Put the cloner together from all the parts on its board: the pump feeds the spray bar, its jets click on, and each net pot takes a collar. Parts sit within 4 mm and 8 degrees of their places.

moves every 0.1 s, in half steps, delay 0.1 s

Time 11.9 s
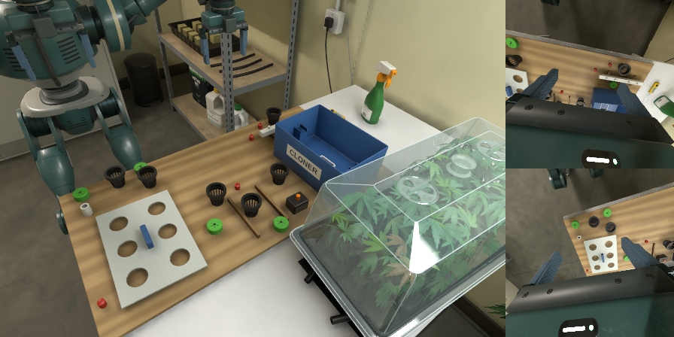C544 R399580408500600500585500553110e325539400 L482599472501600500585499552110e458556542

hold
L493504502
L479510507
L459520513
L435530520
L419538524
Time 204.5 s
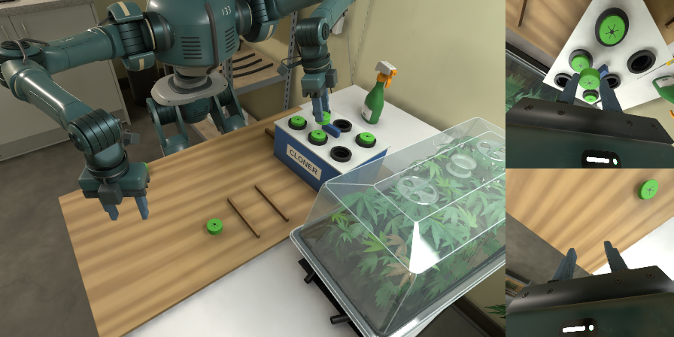C544 R437632350500600500600500505052e383574402 L552618420524596488545500589039e568556492

L535520412
L527520434
L517516460
L509510479
L505504491500500500500
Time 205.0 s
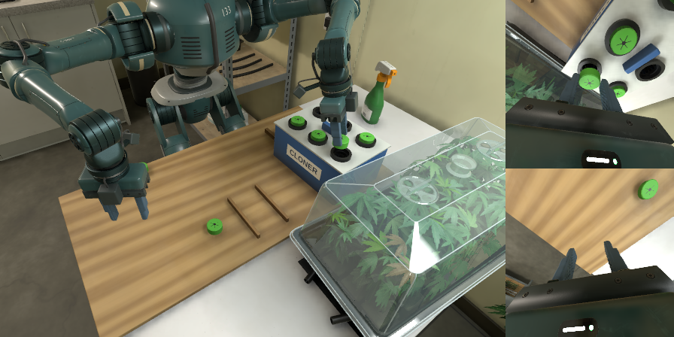C544 R437632350500600500600500505052e383574402 L559622403524596488545500589039e563562482

hold
L500502500
hold
hold
hold
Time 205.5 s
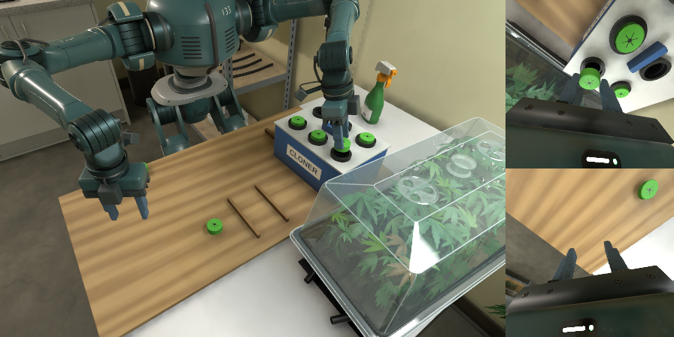C544 R437632350500600500600500505052e383574402 L559623402524596488545500589039e562562481

L505508504e502496504
L509516505
L507520503498500499500
L504522501
L502522501
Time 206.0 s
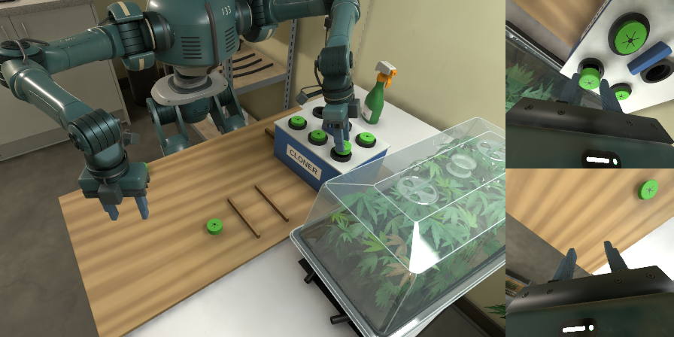C544 R437632350500600500600500505052e383574402 L560626403525596487545500589039e563563482

L500520500
L500518500
L500514500
hold
L500504500
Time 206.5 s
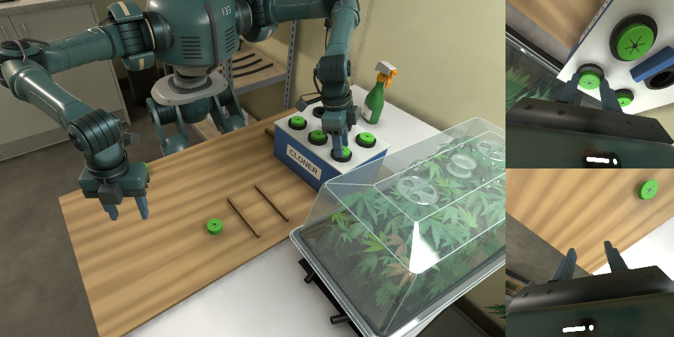C544 R437632350500600500600500505052e383574402 L561630403525596487545500589039e563565482

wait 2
R512506504504504501503 L500504500502500501513
R528514513507510501500
R549524522513518500500
R566532530518524499500 L500496500
R578536534522528498500 L500484503
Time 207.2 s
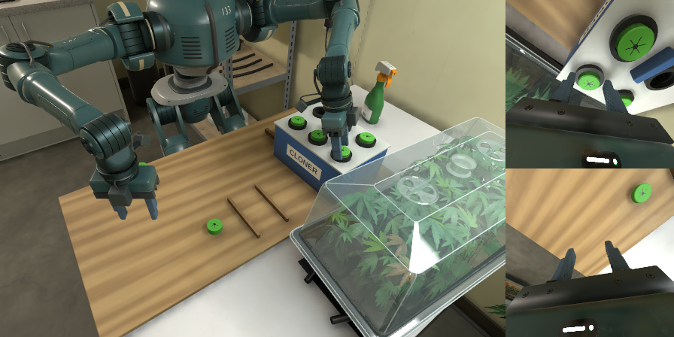C544 R443635353500600505600500498055e387575400 L561631403525596488545500589052e563565481

R582538535522530498500 L501470508
R582536535522532495500 L502460527500500503500
R582536535522530495500 L501458547502500504500
R581536534521530493500 L504470575503500505500
R577534531519528492500 L505486596502500507500
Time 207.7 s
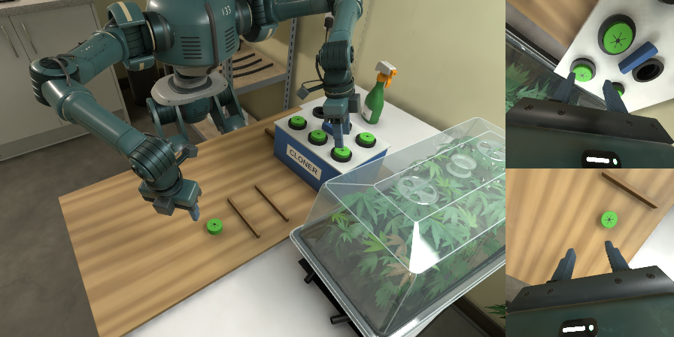C544 R466645362508596526595500469055e406582395 L561622410523597488545500589052e568560490

R558526524515522494500e534516499 L508496609504500508500
R537516514509514495500 L506500610505500509500
R519506505 L505502609507498508500e536498593
R509504502501502498500 L505504609507498508500e530502596
L505508609505500509500e528512599
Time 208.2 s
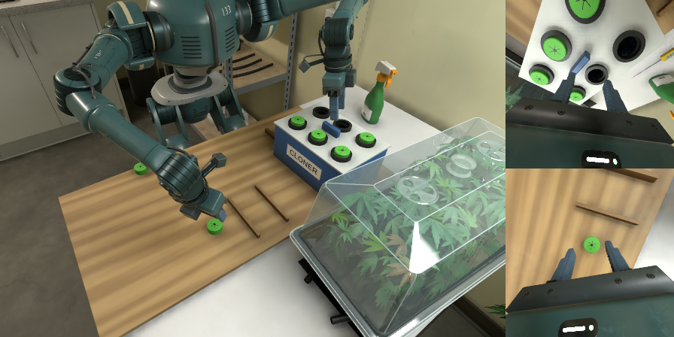C544 R478650367517593533590500456055e411585395 L562621435517598491545501589052e578559510

L508512609505500509500
L508516609507500508500
L505516609505500507500
L505518609504500508500
L506520607505500509500
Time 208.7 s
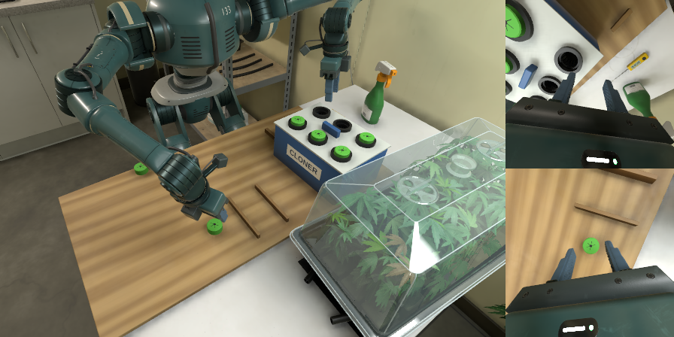C544 R478650367517593534589500455055e412585395 L564625467510599494545501589052e584568543

L506520607507500508500
L504520606507500508500
L506518605505500509500
L505518599504500508500
L504514575503500505500
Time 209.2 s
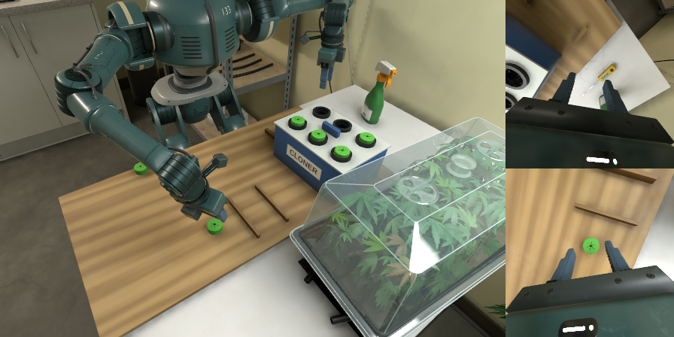C544 R478650367517593534589500455055e412585395 L565630494502600498545501589052e577586571

L502508548
L501504524504500501500
L501504511
hold
hold
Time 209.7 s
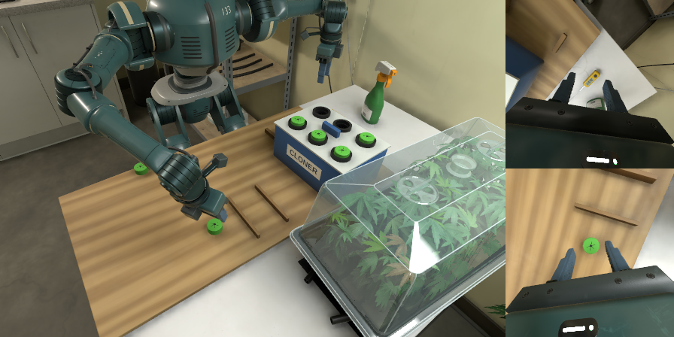C544 R478650367517593533589500455055e412585395 L566632503500600500545500589052e573591577

hold
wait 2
R500510503
R501524506
R501548506
R500562503
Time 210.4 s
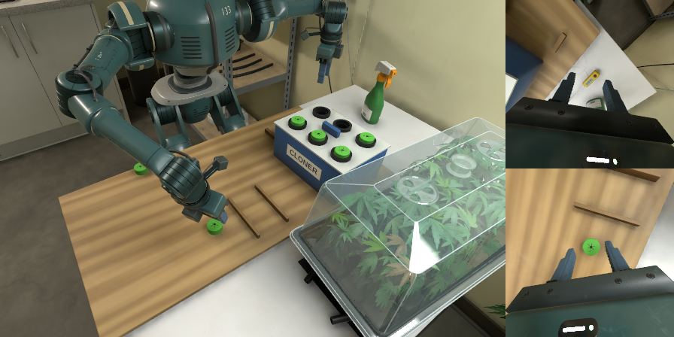C544 R478655367517593533589500455055e412588395 L566632504500600500545500589052e573591577

R500554500
R500530500
R501512498
hold
hold
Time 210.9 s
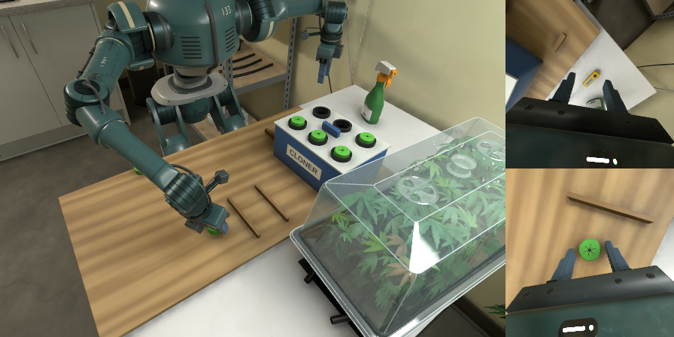C544 R478663367517593533589500455055e413592395 L566632504500600500545500589052e573591577

hold
R499500502500500500482
hold
R500500500
hold
hold
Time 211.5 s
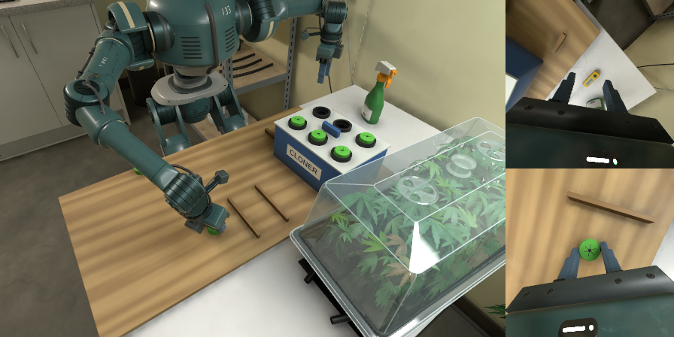C544 R478663367517593533589500455039e413592395 L566632504500600500545500589052e573591577

hold
R503490503
R508474506500502500500
R523458516500508500500
R545444534500516500500
R564440549500522500500
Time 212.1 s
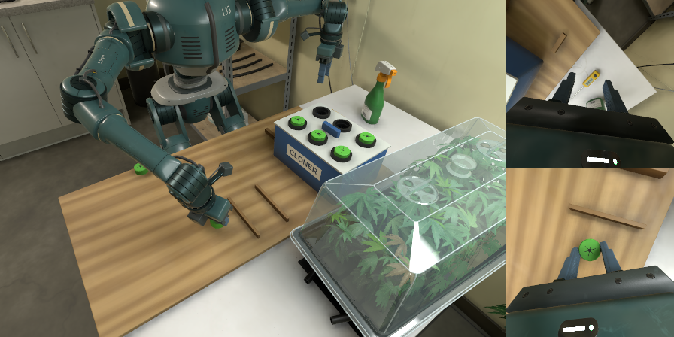C544 R483656371519593532587500450039e413588395 L566632503500600500545500589052e573591577

R575442557500524500500e517464501
R580448560501526498500e526460503
R581450562501526498500e533464504
R581450562502528501500
R582450561500528500500 L500500500
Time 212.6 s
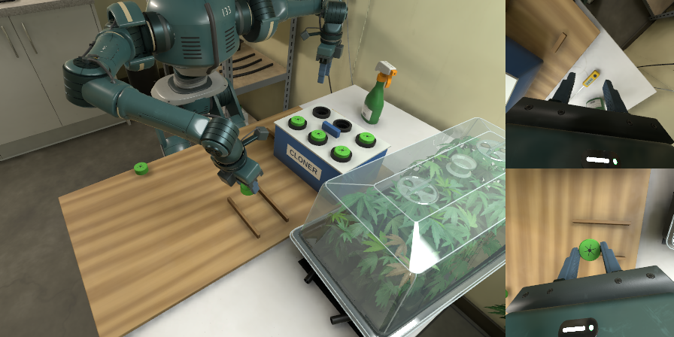C544 R502643385525593528574500433039e418580395 L566632503500600500545500589052e573591577

R580448560500528500500
R579448561501526498500
R580450560501526498500
R580452560500526500500
R580452560500528500500e565456531
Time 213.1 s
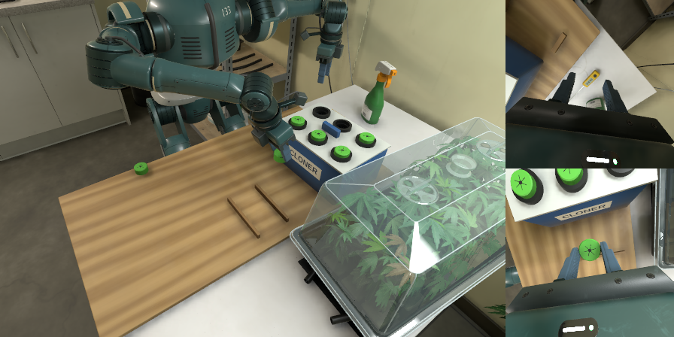C544 R526628402532593520554500416039e434569400 L566632503500600500545500589052e573592577

R580452560500528500500
R584460562500528500500
R587474565500530500500
R587486565501530498500
R588492566501530498500
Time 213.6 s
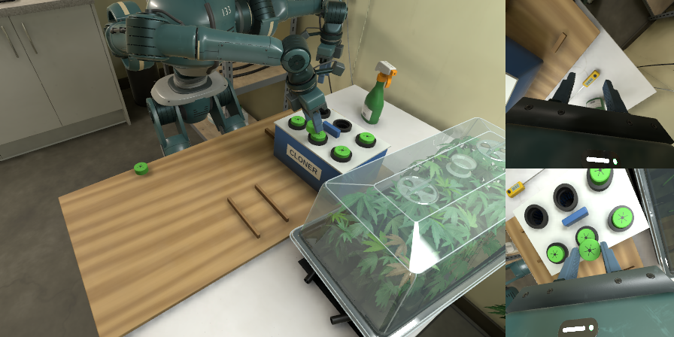C544 R546620417535593512532500405039e449562409 L566632503500600500545500589052e573591577

R588500566500530500500
R585510566500528500500
R570516554500524500500
R545520534500516500500
R523516516498508499500
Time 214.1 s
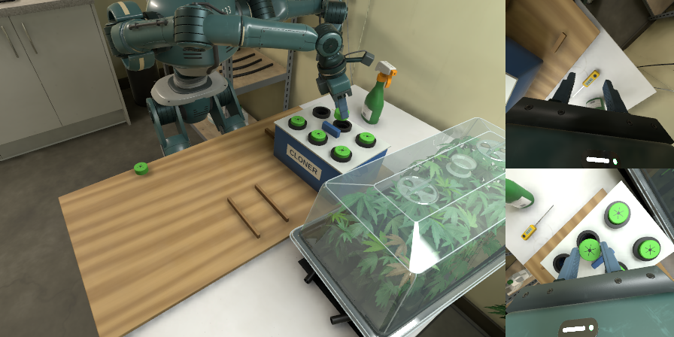C544 R567622434537593503508500400039e472564429 L566632504500600500545500589052e573591577

R511510506500504497500
R506504502
R503502500500500500500
R500500500
hold
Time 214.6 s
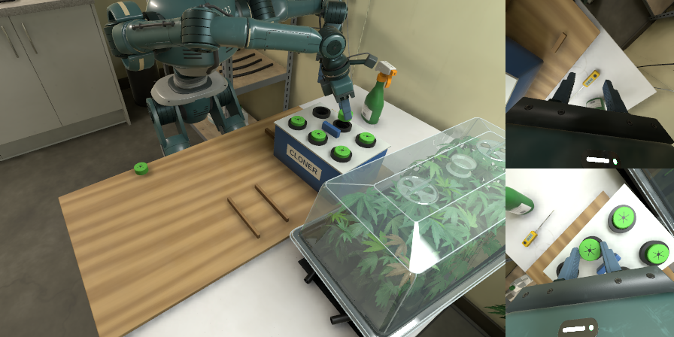C544 R569623435538593502506500400039e473565430 L566632503500600500545500589052e573591577

hold
hold
R498508499
R498516496
R498520496
R498520499
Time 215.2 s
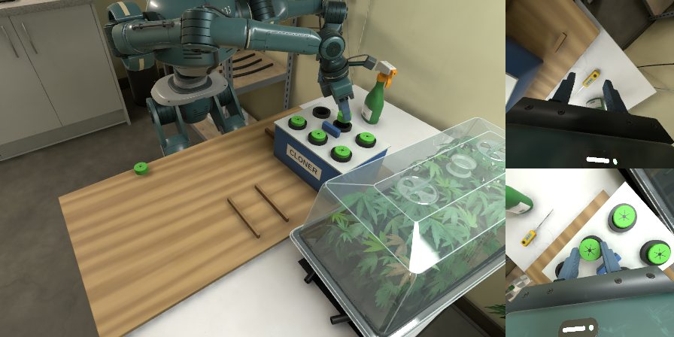C544 R569624434538593502506500400039e473566430 L566632504500600500545500589052e573591577

R499520502
R500520500
R500516500
R500514500
hold
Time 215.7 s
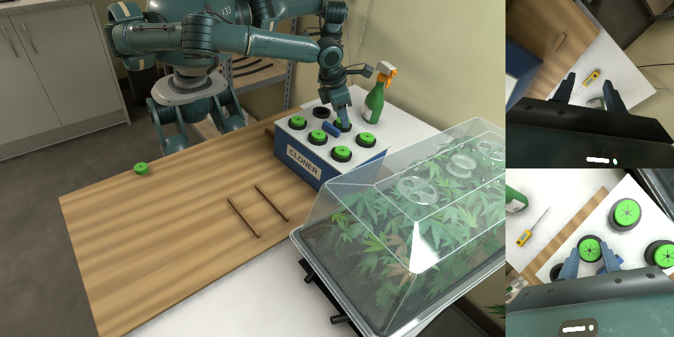C544 R568630434538593502506500400039e473568429 L566632503500600500545500589052e573591577

hold
R500500500
hold
R500500500502500501515
hold
hold
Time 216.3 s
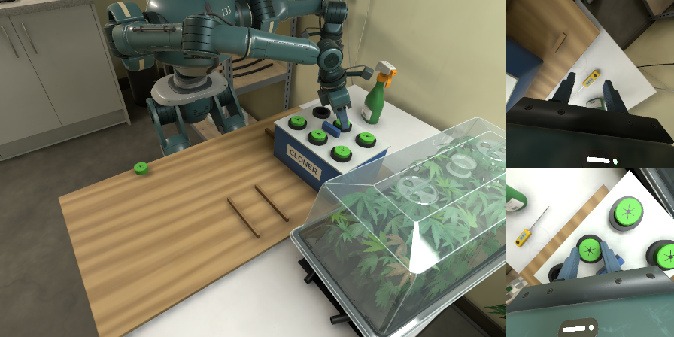C544 R568631434537593503506501400044e474569429 L566632504500600500545500589052e573591577

hold
R500496500
R498482499
R493466499
R476458498498496499500e476458486
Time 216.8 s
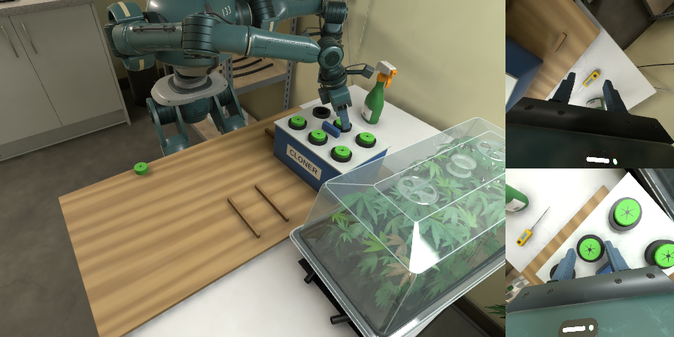C544 R568627434537593503506501400054e473567429 L566632503500600500545500589052e573591577

R453458495500492500500
R422472491500488500500
R399490491500484500500
R387500491500484500500
R385504493502484501500
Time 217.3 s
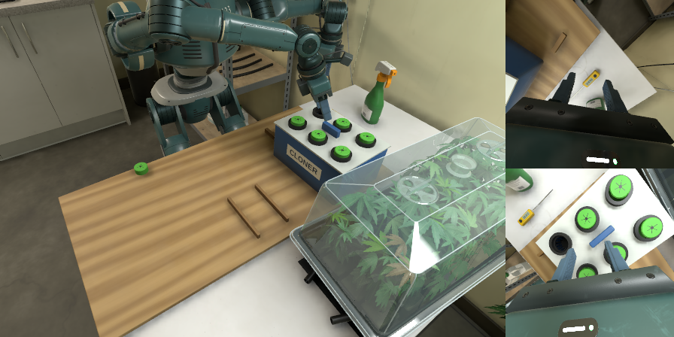C544 R550621432538593505516499401054e460557419 L566632503500600500545500589052e573591577

R387510491502482501500
R387514491502482501500
R387520491500482500500e405492465
R388526489499482502500
R389528491500484503500
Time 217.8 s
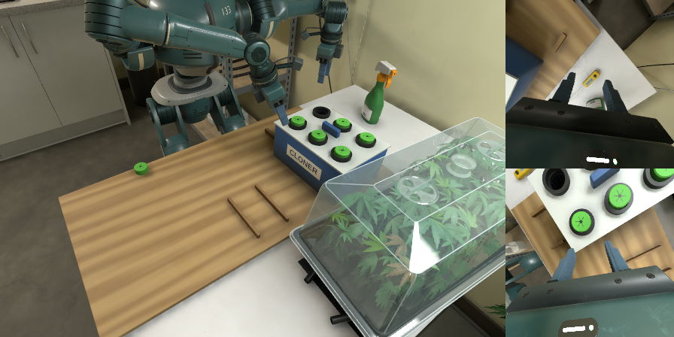C544 R518625430536592512532499405054e429552405 L566632504500600500545500589052e573591577

R389528491502484501500
R389528491500484500500
R389528488500484500500
R391526489499482502500e393526499
R391528489500482503500e390530506
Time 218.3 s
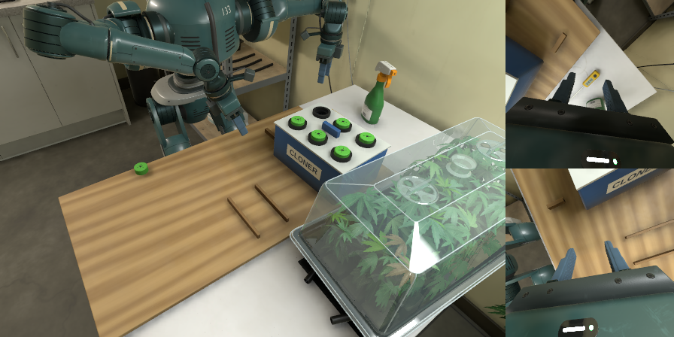C544 R488632427534592517546499411054e400558401 L566632503500600500545500589052e573591577

R389528491502484501500e387538517
R391526489500484500500
R392526490499484502500
R392526488499484502500e382572548
R392528488499482502500e384584561
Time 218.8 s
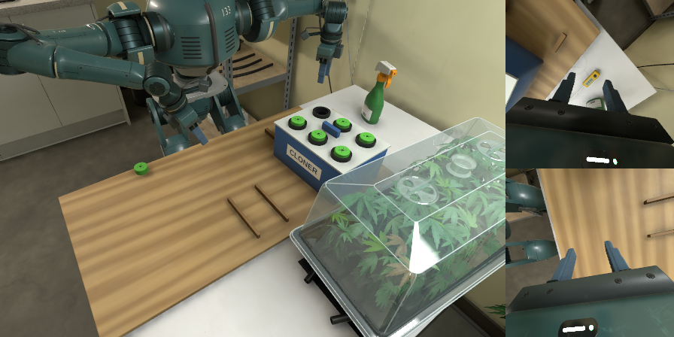C544 R462639425531593521557500418054e376567406 L566632504500600500545500589052e573591577

R389528488499482502500
R389528488499484502500
R389528485499484502500
R390528486500484503500
R396526486500486503500
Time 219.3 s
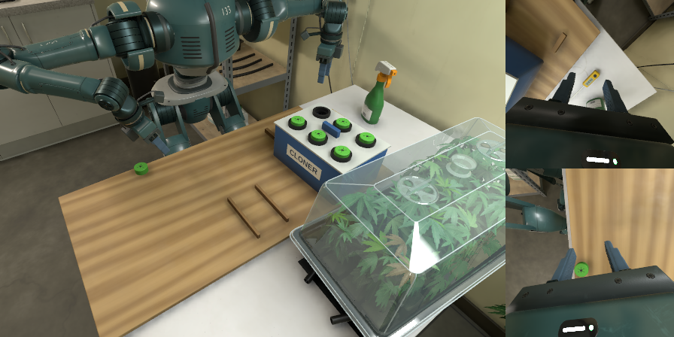C544 R430647423528592526570499429054e345590434 L566632503500600500545500589052e573591577

R419520489499488502500
R448512491499492502500
R474506494
R488504496500498503500
hold
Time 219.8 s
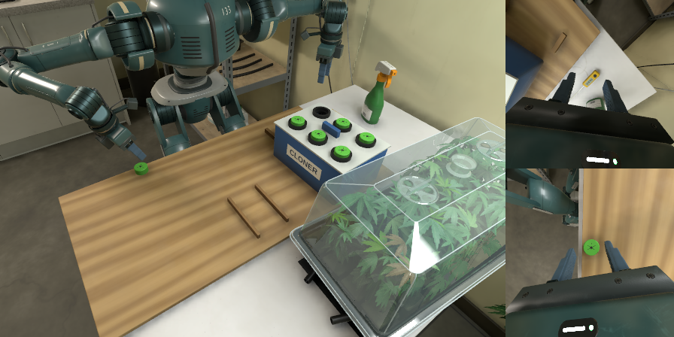C544 R418650421526592528575499433054e340595445 L566632504500600500545500589052e573591577

R498500499
hold
hold
hold
R502510501
R502524501
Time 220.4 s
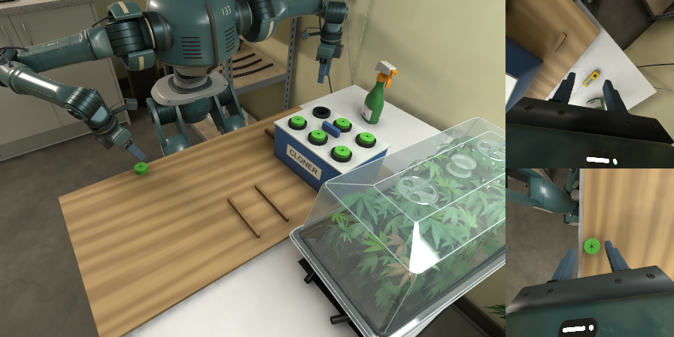C544 R417650421525593528575500434054e340595445 L566632503500600500545500589052e573591577

R502548501
R500564500
R500552500e507484482
R500530500e503482487
R500512500
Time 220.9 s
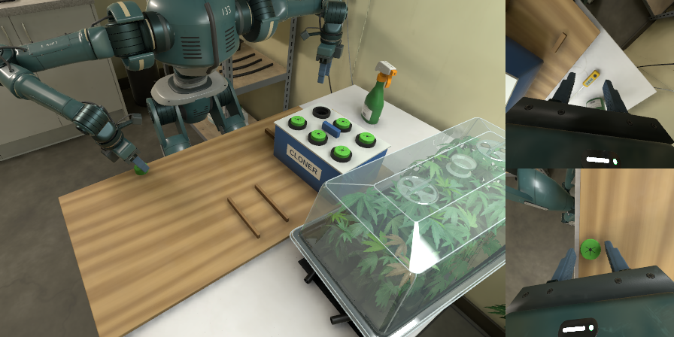C544 R418663421525593528575500434054e341591441 L566632503500600500545500589052e573591577

hold
hold
R500504500
R500508500
R500508500
hold
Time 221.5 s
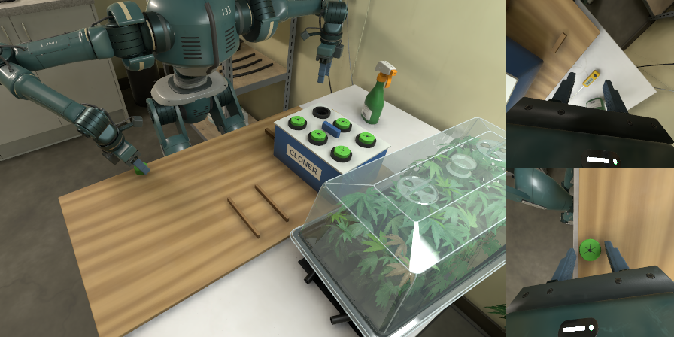C544 R418664421525593528575500434054e341591441 L566632503500600500545500589052e573591577

hold
hold
R500500500500500500483
hold
hold
hold
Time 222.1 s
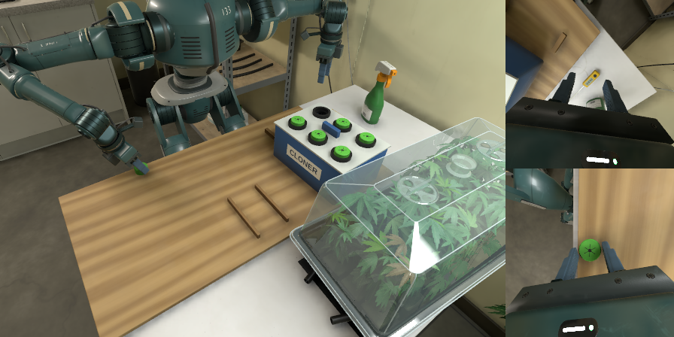C544 R418664421525593528575500434040e341591440 L566632503500600500545500589052e573591577

R503490500
R507474501
R526458506
R551450513
R575450519
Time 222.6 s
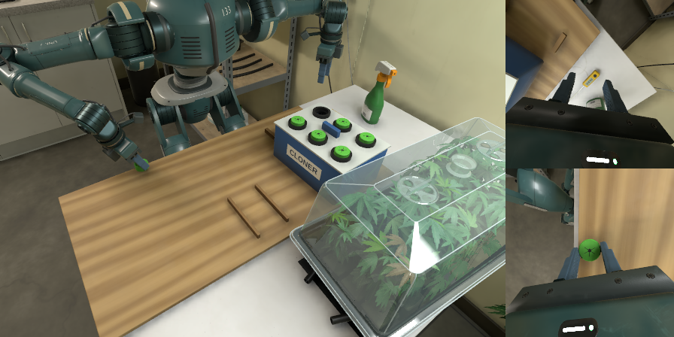C544 R421658422525593528575500434039e343590437 L566632504500600500545500589052e573591577

R592456523
R602460526
R605462526e590458401
R605464523501500498500
R605464523
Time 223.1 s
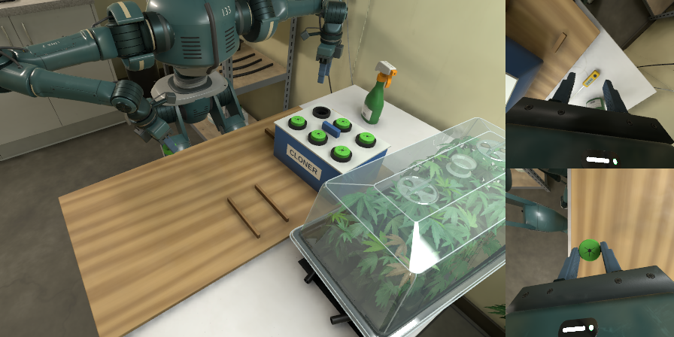C544 R444648427524593528575500434039e357584417 L566632503500600500545500589052e573591577

R606464524
R606464524e615456443
R605464523e621456458
R605462523
R605462523
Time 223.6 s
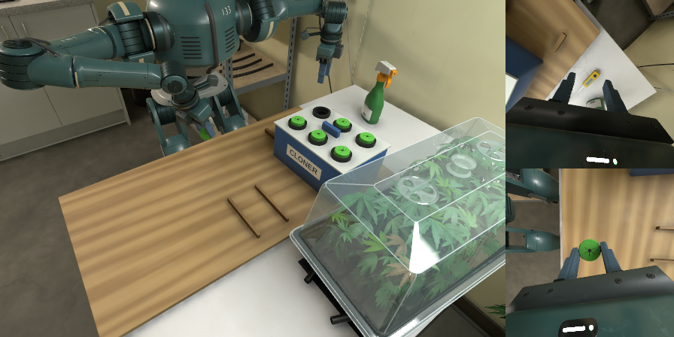C544 R472638433524593528575500434039e387572400 L566632504500600500545500589052e573591577

R605464523
R605464523
R605464523500500500500e609476508
R605464523e607476517
R605462523e601482522
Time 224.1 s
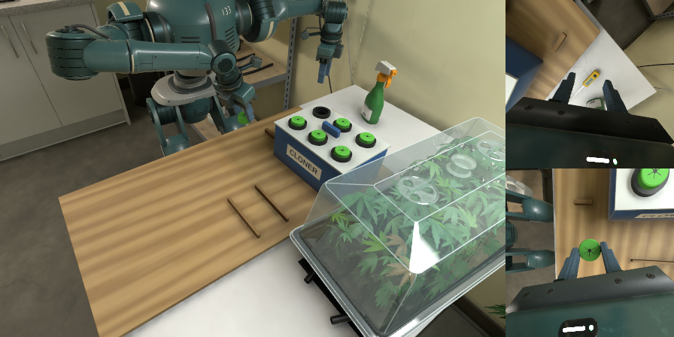C544 R503627440524593528575500434039e423564399 L566632503501600500545500589052e573591577

R606466521e598488528
R608472522e598494535 Le500508500
R611482525e600502542
R611492525e600512547
R612502523e598520553
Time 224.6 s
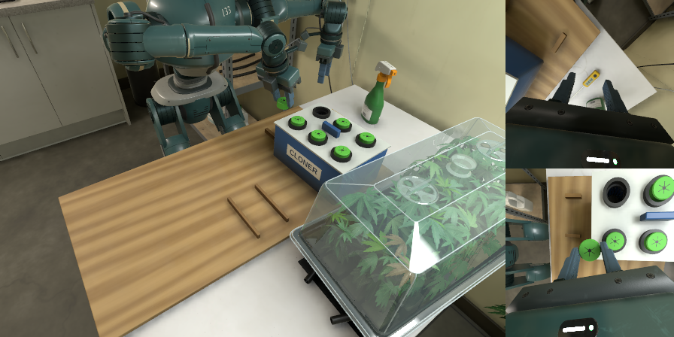C544 R529620446524593528575500434039e445562406 L566632503500600500545500589052e573592576

R609512524e595526561
R592516520
R564514513
R536508503
R517504501
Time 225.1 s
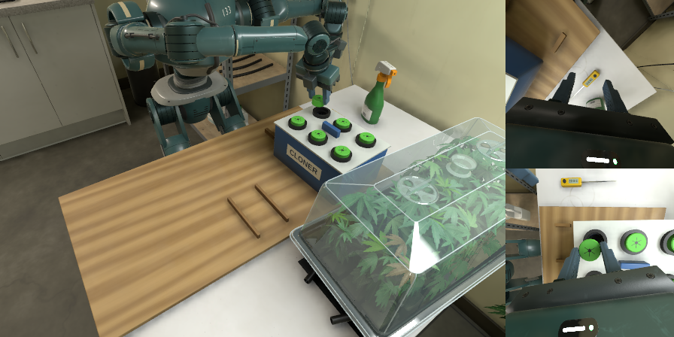C544 R554622452524593528575500434039e467568421 L566632504500600500545500589052e573592576

hold
R503500500
hold
hold
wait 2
R501510498
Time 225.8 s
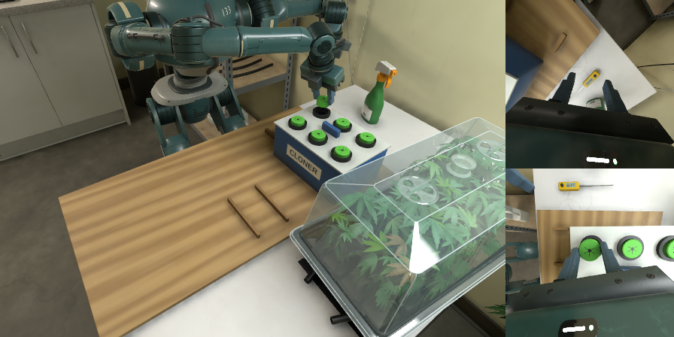C544 R556623452525593528575500434039e469569422 L566632503500600500545500589052e573592577

R501518498
R502524501
R499524502
R500522500
R501520498
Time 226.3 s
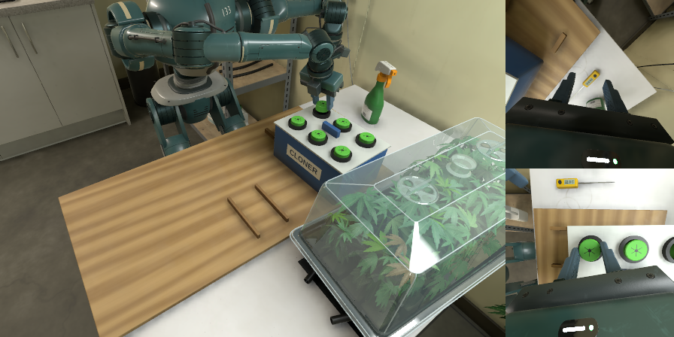C544 R556628452525593528575500434039e469572422 L566632504500600500545500589052e573592576

R500518500
R499514502
hold
R500502500
hold
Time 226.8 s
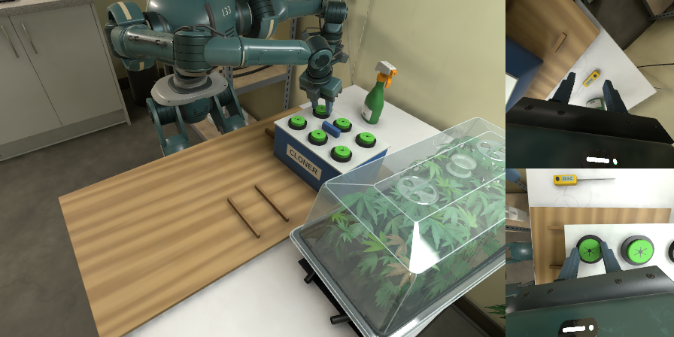C544 R556631452525593528575500434039e469574422 L566632503500600500545500589052e573592576

hold
R500500500500500500513
hold
hold
hold
R498492499
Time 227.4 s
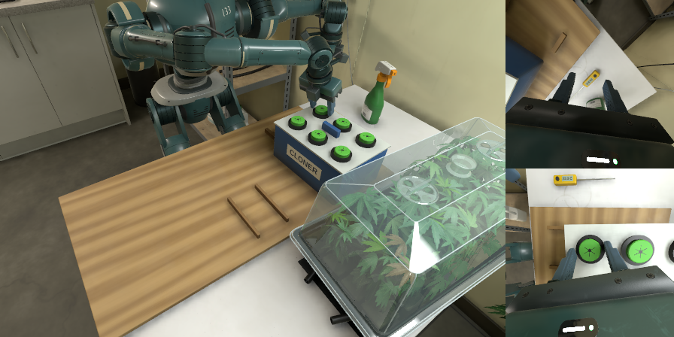C544 R556631452525593528575500434052e469574422 L566632503500600500545500589052e573592576

R496476499
R483462496499496502500
R464456494497492503500
R439460487495488503500
R414470482493482505500
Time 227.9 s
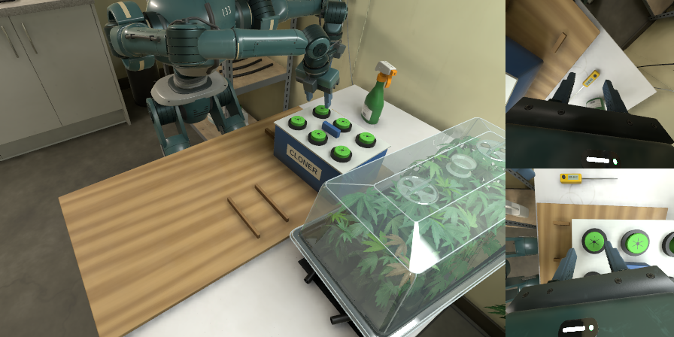C544 R549622450522594527578500438052e464568418 L566632504500600500545500589052e573592577

R398478480492480507500
R394482479491478508500e424462460
R392484478489478507500e424466464
R392484478491478505500
R392484478492478507500
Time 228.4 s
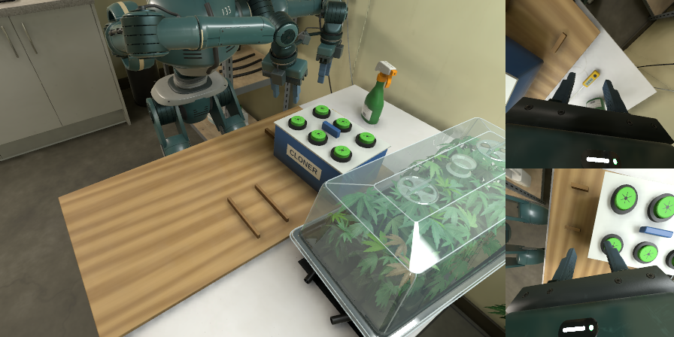C544 R522617445513597522589499453052e444560407 L566632504500600500545500589052e573592577

R394484479491478505500
R394484479491478505500
R394482479491478505500e416484484
R394482476491478505500e414484490
R394484476489478504500
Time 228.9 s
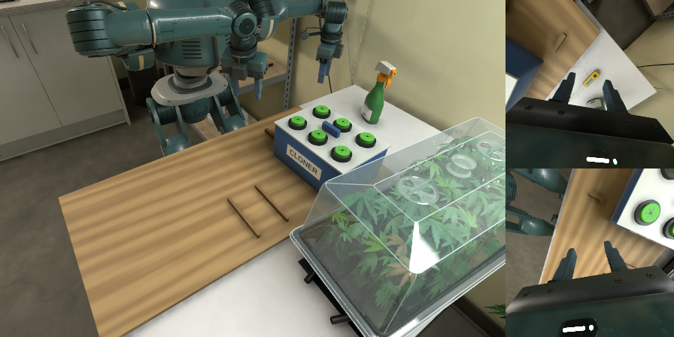C544 R497613440506598517595499470052e426557402 L566632503500600500545500589052e573592577

R395484477489478504500
R395484477489478504500
R395484477489478504500
R395482477490478502500e396508514
R398482477490478502500
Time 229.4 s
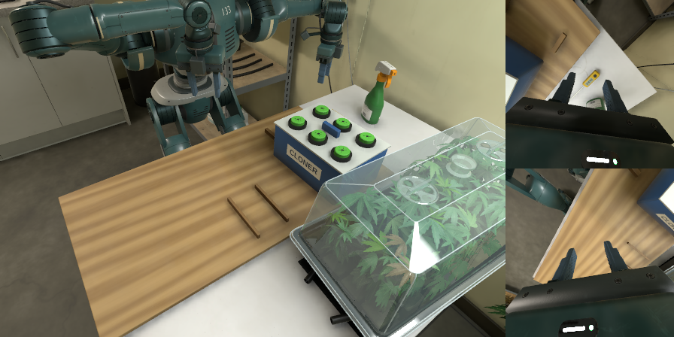C544 R466608434502600507600499491052e396557402 L566632503500600500545500589052e573592577

R399484478490478502500
R415486481490482502500
R439490487493488502500
R465494492496492502500
R485498496
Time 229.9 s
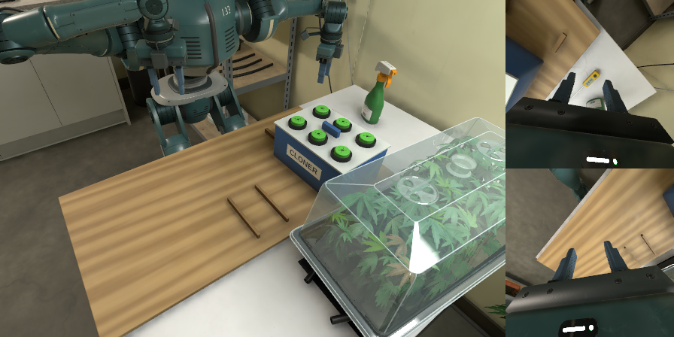C544 R447605430501600500600499505052e376563408 L566632504500600500545500589052e573592577

hold
hold
hold
hold
hold
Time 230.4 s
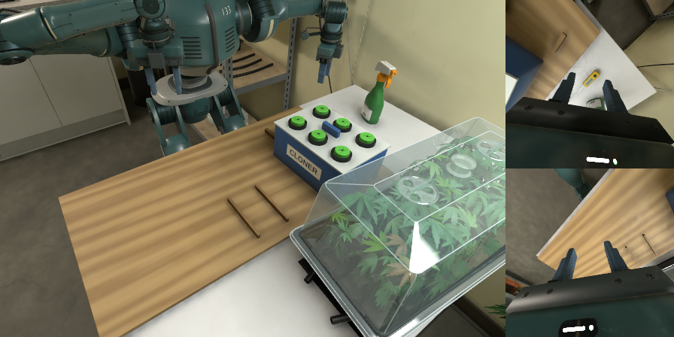C544 R447605430500600500600500506052e376563408 L566632503500600500545500589052e573592577

hold
hold
hold
hold
hold
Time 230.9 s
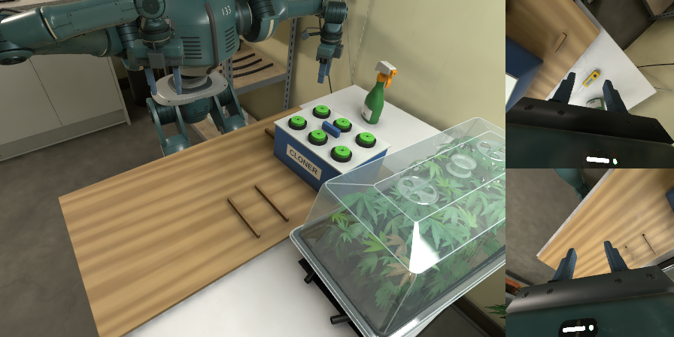C544 R447605430500600500600500506052e376563408 L566632503500600500545500589052e573592576

done
